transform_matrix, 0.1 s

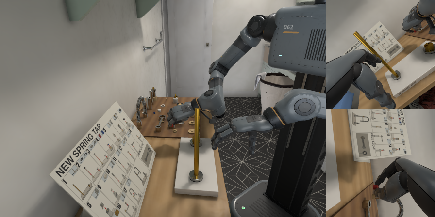R 545 -302 112, 15 -66 -74, 97 -6 25, 0, tips 16 34 123, 24 56 125, 6 44 65, -13 41 59. L 541 46 185, 19 -18 -97, -68 69 -26, 96, tips 17 13 122, 29 -106 123, 6 -107 125, -18 -107 121. Base. Camera 983 374 570, -46 -78 -42, -85 53 -6
right matrix: 0.207 0.966 0.155 0.545 0.752 -0.056 -0.657 -0.302 -0.626 0.252 -0.738 0.112; gripper: 0.000; thumb: 0.016 0.034 0.123; index: 0.024 0.056 0.125; middle: 0.006 0.044 0.065; ring: -0.013 0.041 0.059
left matrix: -0.709 -0.680 0.186 0.541 -0.705 0.685 -0.183 0.046 -0.003 -0.261 -0.965 0.185; gripper: 0.096; thumb: 0.017 0.013 0.122; index: 0.029 -0.106 0.123; middle: 0.006 -0.107 0.125; ring: -0.018 -0.107 0.121
base: 0.000 0.000 0.000

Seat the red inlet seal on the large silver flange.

right matrix: 0.168 0.968 0.189 0.522 0.762 -0.005 -0.648 -0.258 -0.626 0.252 -0.738 0.106; thumb: 0.018 0.040 0.121; index: 0.024 0.050 0.123
left matrix: -0.709 -0.680 0.187 0.541 -0.705 0.685 -0.183 0.046 -0.004 -0.262 -0.965 0.185
